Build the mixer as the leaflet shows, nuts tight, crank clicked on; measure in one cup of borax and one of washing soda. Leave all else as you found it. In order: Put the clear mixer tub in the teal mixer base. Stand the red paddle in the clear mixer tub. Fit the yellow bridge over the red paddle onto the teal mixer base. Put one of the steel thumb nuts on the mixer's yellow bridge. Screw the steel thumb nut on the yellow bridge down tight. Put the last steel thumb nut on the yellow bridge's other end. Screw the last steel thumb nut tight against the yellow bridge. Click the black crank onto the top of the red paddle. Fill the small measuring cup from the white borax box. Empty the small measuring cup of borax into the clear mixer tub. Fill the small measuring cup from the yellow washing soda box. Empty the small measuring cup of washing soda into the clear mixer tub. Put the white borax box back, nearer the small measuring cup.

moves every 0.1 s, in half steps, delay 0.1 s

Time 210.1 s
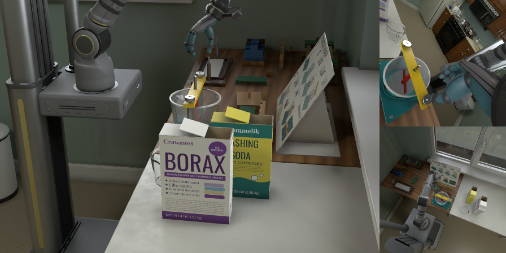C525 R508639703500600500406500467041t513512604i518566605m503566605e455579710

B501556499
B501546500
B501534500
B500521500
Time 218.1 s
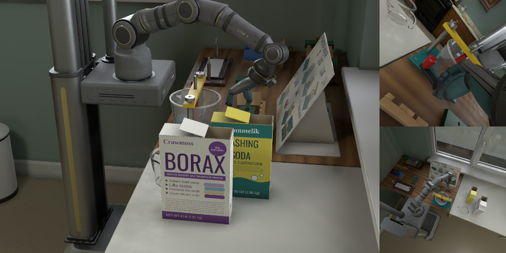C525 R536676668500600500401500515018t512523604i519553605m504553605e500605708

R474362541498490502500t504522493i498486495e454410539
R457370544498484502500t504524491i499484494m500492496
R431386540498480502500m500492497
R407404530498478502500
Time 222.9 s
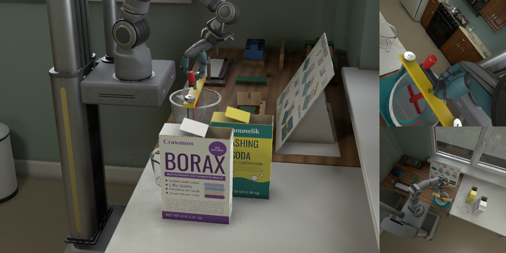C525 R502652677500600494401499488018t512523604i518553605m503553605e469572725

R502508500t505537481i499474487m501488495
R502512500t507542476i500470484m501486494
R502516500t508546471i502467481m501484493
R502520498t508548466i500465477m501482491
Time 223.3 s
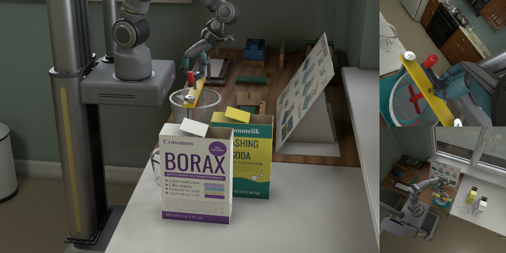C525 R502653677500600494401499488016t513524604i518553605m503552605e469572725

R500524498i498465477
R500528498t509548464i498466479m502482490
R500532500t509547465
R500534500
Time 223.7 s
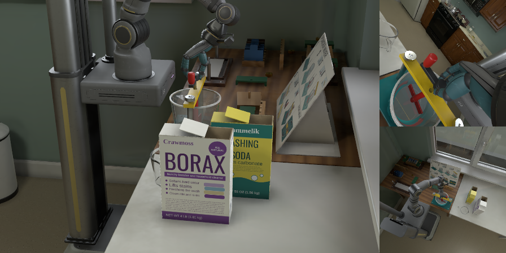C525 R502654677500600494401499488014t513525604i518554605m500549603e470572725

R500536500m504486492
R500534498
R500532498
hold
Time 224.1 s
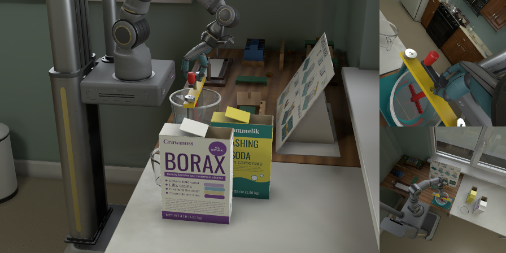C525 R502657677500600494401499488000t512533601i518549603m502541599e471573724

Rt509539470i498468480m502493498
Rt510536473i497467479
R497500497500500498500
hold
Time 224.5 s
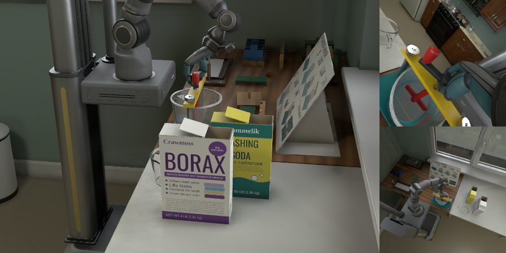C525 R502658677499600494401498488000t510535600i519549604m503538599e472573724

R498500498500500500500
hold
hold
hold
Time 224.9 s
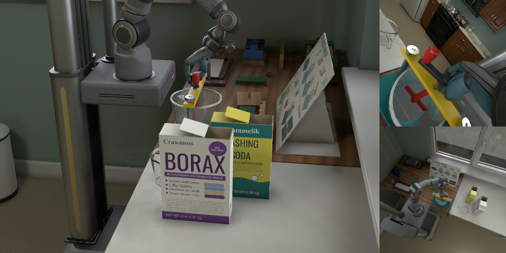C525 R502658677498600493401497488000t510535600i519549604m503538599e472573724

R498500498
Rt506523488i498480491m501497499
Rt501502499i500498499m500499500
Rt500499500i501500500m499501500
Rt500499499i501501500m499503500
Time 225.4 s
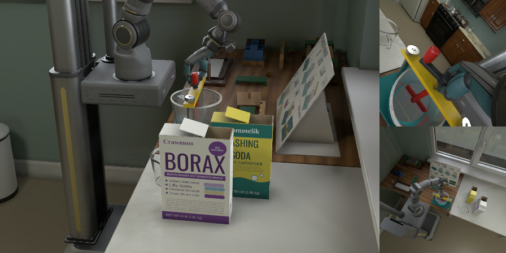C525 R502658677498600494401497488000t510533601i518550604m503538600e472573724

Rt500499499i500501500
Ri500502500m499503500
Rt501491502i500509500m499514503
Rt502481504i499515501m499521505
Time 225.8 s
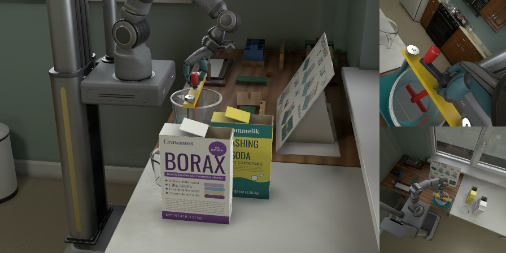C525 R502658677499600494401498488004t510531600i519552604m502542600e472573724

Rt502482504m500519504
Rt502490502i499506501m501512502
Rm502506501
hold
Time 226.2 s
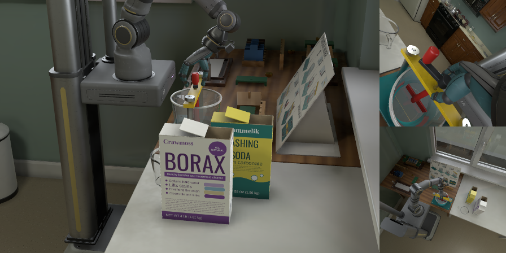C525 R502658677499600494401498488038t512514604i518565605m501563604e472573724

hold
hold
R502482500500500498500i500501500
R502446500
R504406501
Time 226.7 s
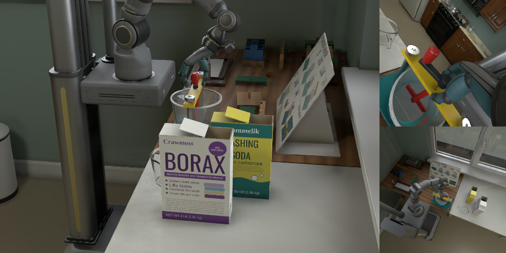C525 R502658677499600494401498488040t513513604i518565606m503565605e472573724

R502376500500500500500
R502382500
R500418500
hold
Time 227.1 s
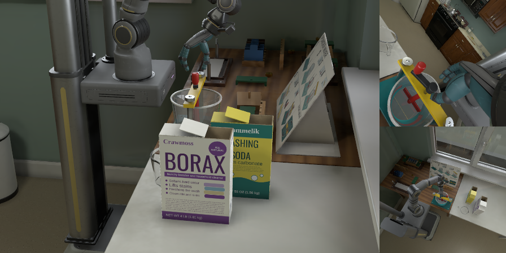C525 R502642677500600494401499488040t513513604i518566606m503565605e466571727

hold
hold
hold
hold
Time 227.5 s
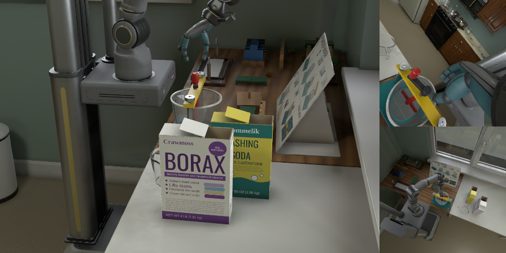C525 R502637677499600494401499488040t513513604i518566606m503565605e465570727

B497500500
B485499500
B469498500
B454496499
R492496500 B448496499
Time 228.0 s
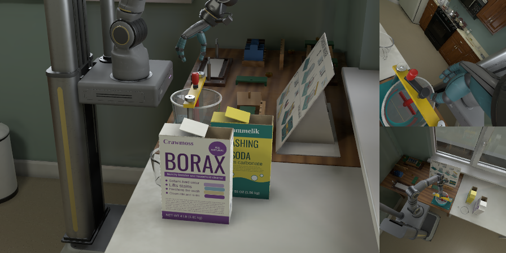C525 R495637678499600494401498488040t513513604i518566606m503565605e455570728

B450496499
B462497500
B479498500
B494498500
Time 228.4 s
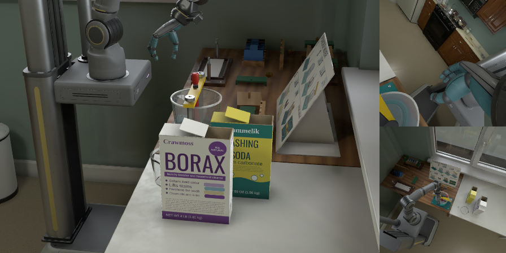C525 R476637680500600494401499488040t513513604i518566606m503565605e439570729

B500495500
B501490500
B499484500
B499479500
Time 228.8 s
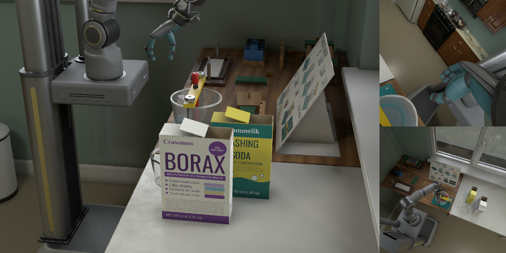C525 R476637677499600494401499488040t513513604i518566606m503565605e439570726

B498473500
B498468500
B497463500
B497459500
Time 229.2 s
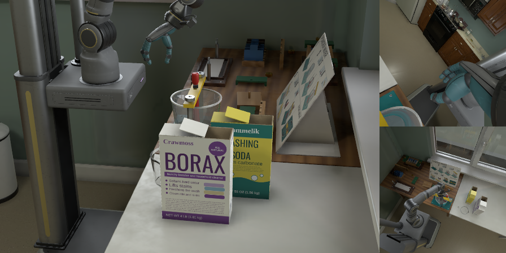C525 R474637668499600494401499488040t513513604i518566606m503565605e437570718

B497454500
B497450500
B497446500
B497442500
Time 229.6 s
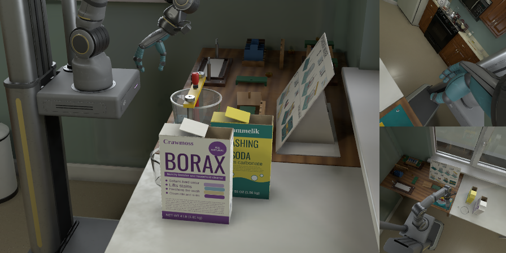C525 R469637648499600494401499488040t513513604i518566606m503565605e431570695

B497438500
B496434500
B495431500
B495428500
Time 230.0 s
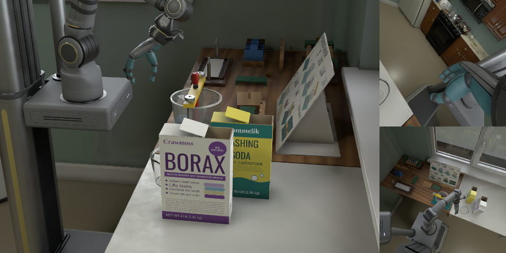C525 R464637627499600494401499488040t513513604i518566606m503565605e427570677

B496426500
B496424500
B495422500
B495421499
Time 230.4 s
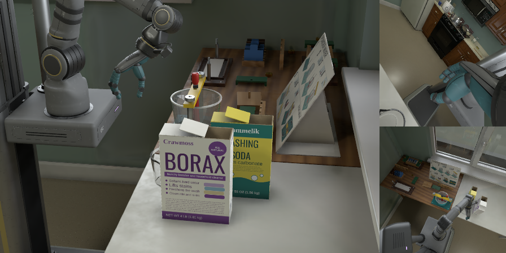C525 R458637599499600494401499488040t513513604i518566606m503565605e421570648

B495419499
B495418500
B495418500
B495418500
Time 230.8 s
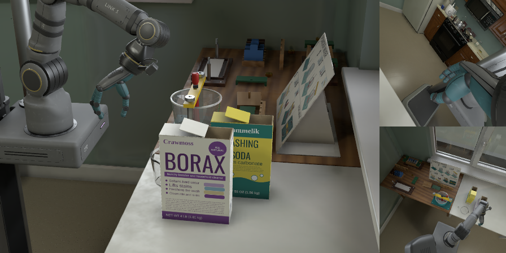C525 R450637563499600494401499488040t513513604i518566606m503565605e412570609

B495418500
B495419500
B495420500
B495421500
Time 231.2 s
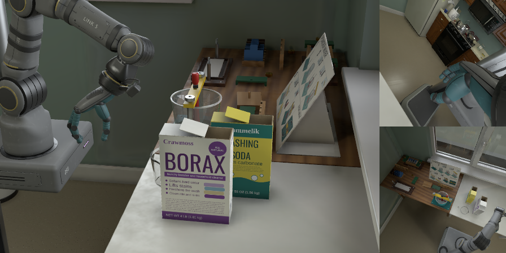C525 R442637531499600494401499488040t513513604i518566606m503565605e405570578

B495422500
B496425500
B496427500
B496430500
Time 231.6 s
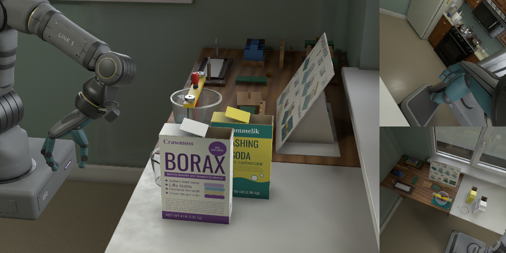C525 R436637505499600494401499488040t513513604i518566606m503565605e399570555

B496432500
B496436500
B496439500
B496443500
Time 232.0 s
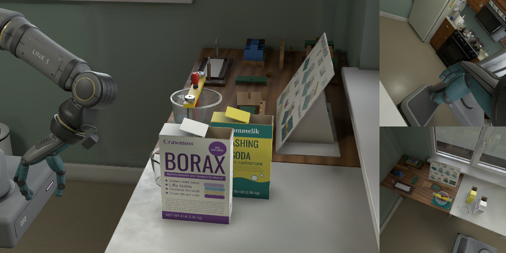C525 R430637475499600494401499488040t513513604i518566606m503565605e392570523

B497447500
B497452500
B497456500
B498460500
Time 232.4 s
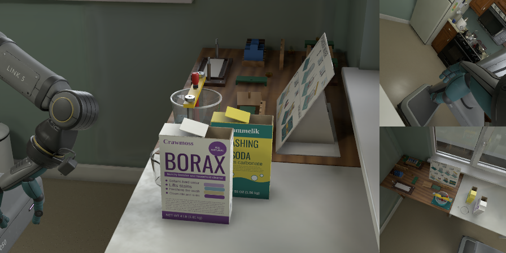C525 R425637457499600494401499488040t513513604i518566606m503565605e389570508

B498465500
B498470500
B498476500
B499481500
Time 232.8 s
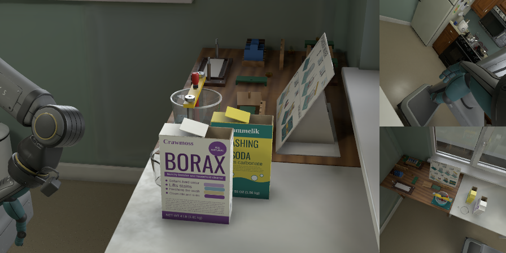C525 R422637442499600494401499488040t513513604i518566606m503565605e385570491

B500486500
B500491500
hold
hold
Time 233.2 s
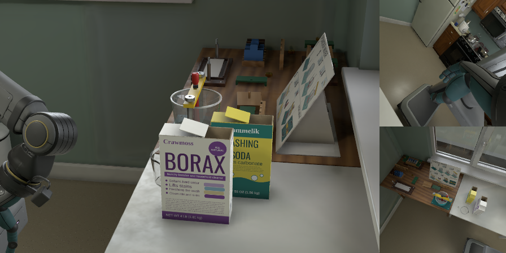C525 R421637437499600494401499488040t513513604i518566606m503565605e384570487

hold
hold
hold
hold
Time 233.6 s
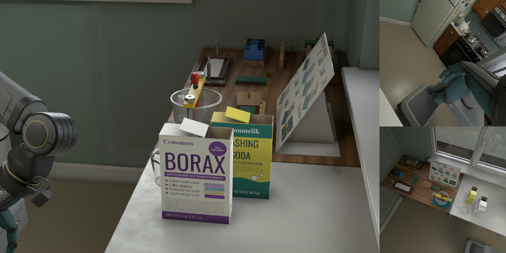C525 R421637437499600494401499488040t513513604i518566606m503565605e384570487

R507504497500494498500
R520516494501484496500
R541532491504466493500
R568550489504444491500e529508509
R593564488505422489500e537510517
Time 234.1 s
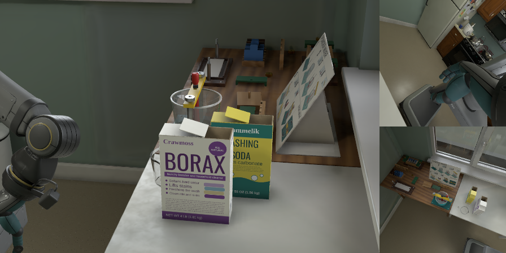C525 R424640437502600495402501479040t513513604i518566606m503565605e385570487

R616574494503400488500e545512527
R635576502498382491500e547514535
R648572515493368494500e549516548
R659562532488358497500e546518560
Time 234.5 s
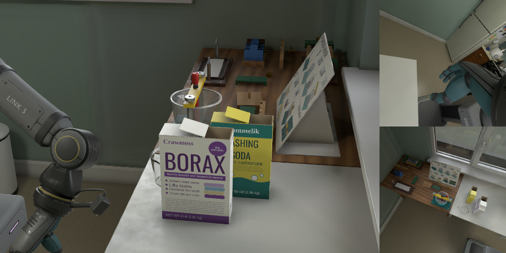C525 R445653436509600500432506427040t513513604i518566606m503565605e393573492

R661548549481352502500e539520571
R657532567476350505500e530520577
R646516580470356505500e521518579
R629502589468366505500e511516576
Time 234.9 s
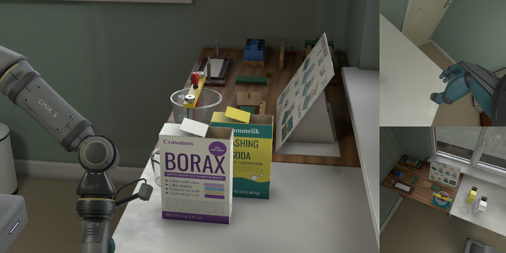C525 R466659443508600498494498400040t513513604i518566606m503565605e399576499

R609492588466384505500e504514571
R586488581469404503500e499512559
R561488563475430501500e496510544
R538492541485456501500e497506530
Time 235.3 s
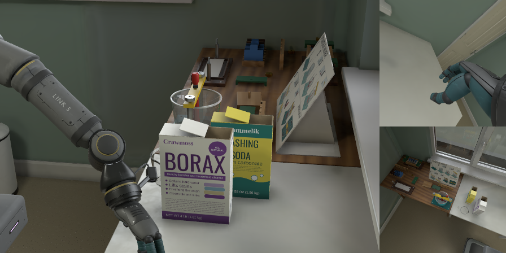C525 R484658457511598485556481419040t513513604i518566606m503565605e400578512

R520494521e498504516
Re498502508
hold
hold
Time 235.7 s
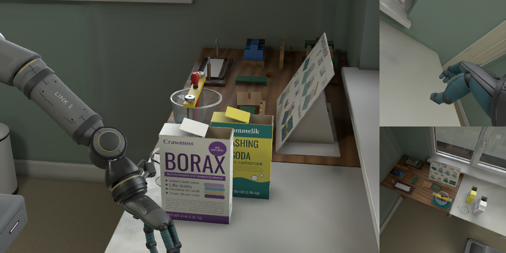C525 R486657459512598483563479426040t513513604i518566606m503565605e400579514

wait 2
R502498502498496500500
R511496515494484499500
R525490536486466499500
R541482565477444501500
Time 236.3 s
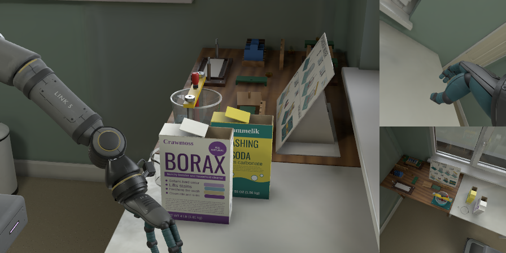C525 R488657461514597481568477430040t513513604i518566606m503565605e399579515

R553472598467420501500
R560458635455400498500
R559446672444380493500e461516579
R547432706435368489500e445518586
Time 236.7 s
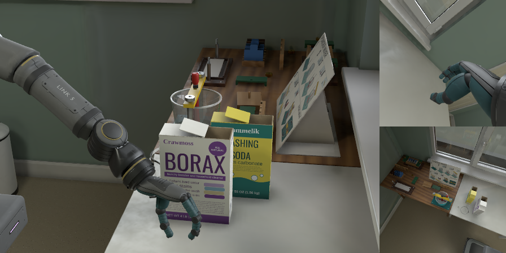C525 R497651479525592470591467475040t513513604i518566606m503565605e396580523

R527418734426358481500
R500408752422354472500e419518578
R467404759424356464500e408520569
R438402755428360457500e404520560
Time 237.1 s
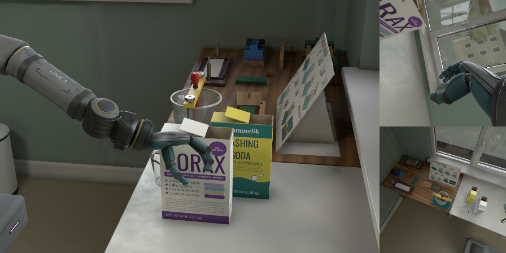C525 R500638516560574469574464557040t513513604i518566606m503565605e384583535

R413406737437372453500e403518546
R397412708446384451500e410514535
R395426673457402455500e421512523
R407442630470424462500e437510514
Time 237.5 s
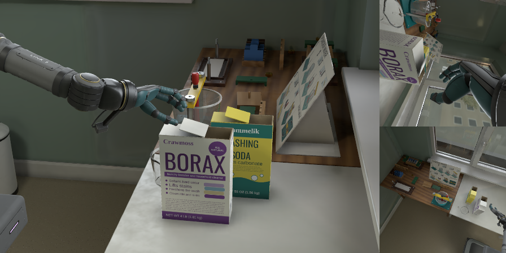C525 R487623552587549498514479597040t513513604i518566606m503565605e370585542

R431460587480446473500e455506506
R458476548e475504502
hold
hold
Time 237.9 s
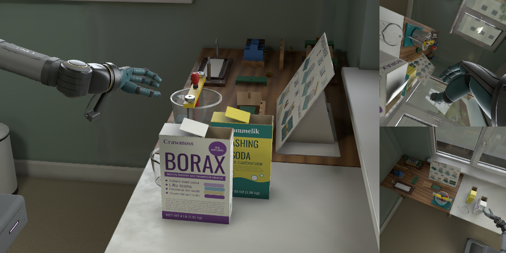C525 R478618564591539514490488599040t513513604i518566606m503565605e364586543

R500500498500498500500
R501500496
hold
R501500496
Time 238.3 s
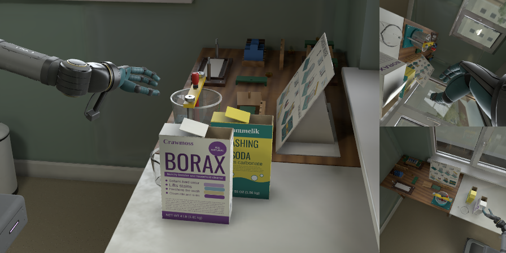C525 R478618564591539515489488599040t513513604i518566606m503565605e364586543

R501528496
R503568497
R503604497
R503626497e533538534
R501632496e538548539
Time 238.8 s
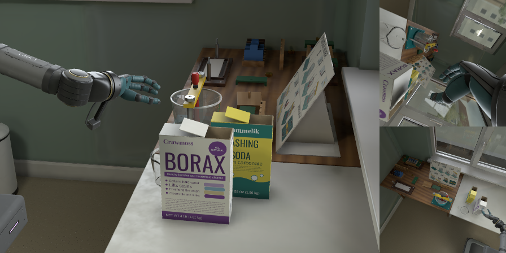C525 R478627564591539515489488599040t513513604i518566606m503565605e367589545

R501634496e542556542
R501634496e544560539
R501634496e547566537
R501642496e549574536
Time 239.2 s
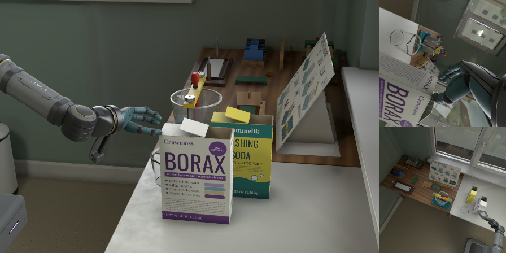C525 R478645564591538515489488599039t505515603i518566606m503565605e372595550

R505652497501500504500e554582535
R507656495t537495508e557586529
R512478503503500497500t536500507m500501500e495490497
Rt513502501
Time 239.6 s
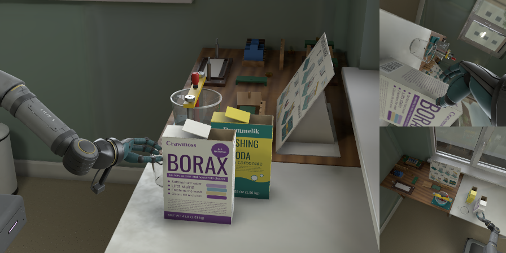C525 R479669564591538515489489599042t512511604i518566606m503565605e380609556

hold
Rt499502500
R502490498t495500500
Rt494500500
